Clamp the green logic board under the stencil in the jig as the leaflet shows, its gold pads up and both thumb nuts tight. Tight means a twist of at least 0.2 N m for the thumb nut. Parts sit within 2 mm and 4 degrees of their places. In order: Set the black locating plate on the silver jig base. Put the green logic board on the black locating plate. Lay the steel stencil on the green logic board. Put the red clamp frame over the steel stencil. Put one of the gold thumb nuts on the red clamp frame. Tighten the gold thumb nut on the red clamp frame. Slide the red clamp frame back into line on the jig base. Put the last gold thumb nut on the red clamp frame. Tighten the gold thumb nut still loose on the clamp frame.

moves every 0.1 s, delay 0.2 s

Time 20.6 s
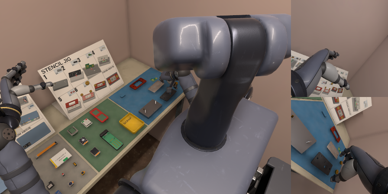C544 R531685464528589535421500561051t515500625i515589626m506543574r490540567l479539560e571674371 L409597375549509587582529450096t515512623i521394624m504394625r487393622l472396602e436662280

R502534499501500500500i500498500m500501500r500500499l501500500
R501519499t500502500m500500501l501500500
R500509500t500502500m500500501r500500501l500500501
R500504500t500499500i500499500
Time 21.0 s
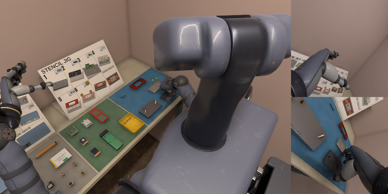C544 R532701464528589536421500562046t515504625i515585626m506544574r490540565l479539559e572676365 L409597375549509587582529450096t515512623i521394624m504394625r487393622l472396602e436662280

R500502500t500504500i501494500m500500498r500500499l500500499
Rt500499500i500501500m500500499r499500500l500500499
Rt500503500i500498500r500500499
Rt500501500i500496500m500500501r500500501l500500501
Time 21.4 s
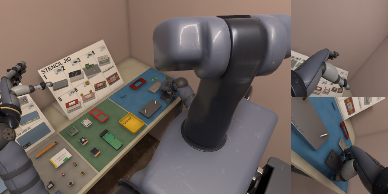C544 R532703464528589536421500562043t515505625i515583626m506544574r490540566l479539559e572676364 L409597375549509587582529450096t515512623i521394624m504394625r487393622l472396602e436662280

Rt500509500i500496500
Ri500496500
Rt500508500i500495500
Rt500498499i500497499l500500499
Rt500502499i500493499m500500498r500500498l500500498
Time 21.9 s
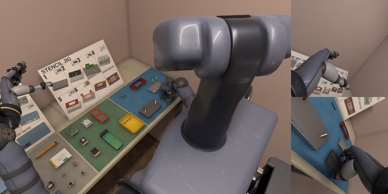C544 R532703464528589536421500562035t515512625i515581626m506544574r490540566l478539560e572676364 L409597375549509587582529450096t515512623i521394624m504394625r487393622l472396602e436662280

Rt500507499i501490499m500500497r500500497l501500497
Rt500510499m500500497r500500497l501501497
Rt501514499i501489499m500500497r500500497
Ri501488499m500500497r500500497l501501498
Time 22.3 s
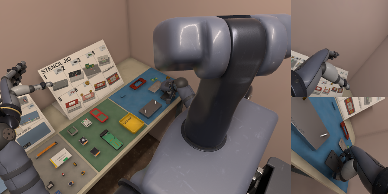C544 R532703464528589536421500562034t515512624i515577625m506544573r490540565l478539558e572676364 L409597375549509587582529450096t515512623i521394624m504394625r487393622l472396602e436662280

Ri501488498m500500497r500500497l500500498
Ri501487498m500500497r500500497l500500498
Rt500512499m500500497r500500497l500500498
hold
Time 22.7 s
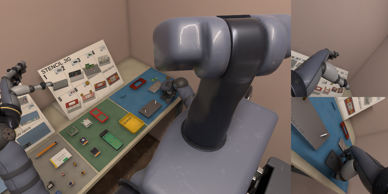C544 R532703464528589536421500562032t515513624i515577626m506544569r490540562l479540556e572676364 L409597375549509587582529450096t515512623i521394624m504394625r487393622l472396602e436662280

R500496500t500512499m500500497r500501498l500501498
R500491499
R499483499
R497477497m500501498r500501499l500501499
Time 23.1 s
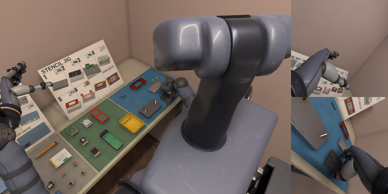C544 R532702464528589536421500562033t515513625i515577626m506544565r490540558l479540553e572676364 L409597375549509587582529450096t515512623i521394624m504394625r487393622l472396602e436662280

R486475486500501500500
R474478473500502500500e493503495
R466487465500502500500r499501499e500502493
R464496461500502500500e501501491
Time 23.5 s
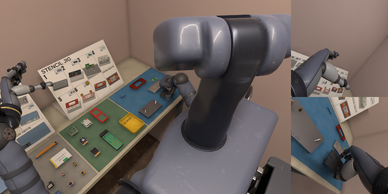C544 R531695463528589536421500562033t515513625i515577626m506544563r490541557l478541552e571676365 L409597375549509587582529450096t515512623i521394624m504394625r487393622l472396602e436662280

R463501461499502500500e500501492
R465503463499502500500e498501496
R472505471e499501498
R481507480e498501497
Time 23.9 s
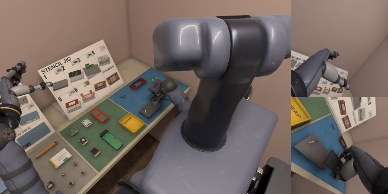C544 R514690445529589535424500564033t515513625i515577626m506545562r490542556l478542551e570677361 L409597375549509587582529450096t515512623i521394624m504394625r487393622l472396602e436662280

R490505489e500500499
R495503494e503499502
R498502498500501501500e503499503
Re501500501
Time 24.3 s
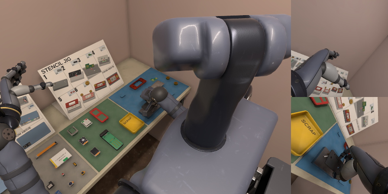C544 R505692435530589534424500565033t515513625i515577626m506545562r490542556l478542551e570677360 L408597375549509587582529450096t515512623i521394624m504394625r487393622l472396602e436662280

R500500500500500500500
hold
hold
hold
R500500502499500501500
